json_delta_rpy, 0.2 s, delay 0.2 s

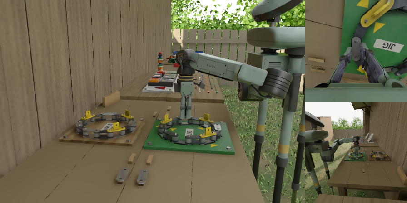R 567 154 61, 0 0 -100, -7 100 0, 23. Base. Camera 705 1310 412, 0 -97 -25, -100 0 0

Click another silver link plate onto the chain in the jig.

{"arm": {"position": {"x": -0.1, "y": 0.0, "z": -5.2}, "grip": 0.12}}
